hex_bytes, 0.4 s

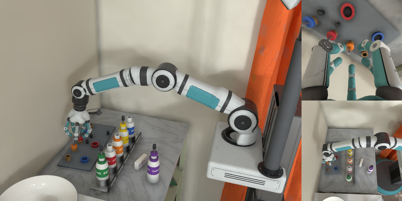R -333 875 1289, -14 99 4, -52 -4 -85, 52, tips 0 -33 146, 32 -11 147, 20 28 146, -20 27 146, -32 -11 147. Base. Camera 995, 2 46 89, 100 -4 0

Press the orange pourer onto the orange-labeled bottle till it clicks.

7278529087FC7F581BAC3800800800800800800800800800800800800800800800800800800
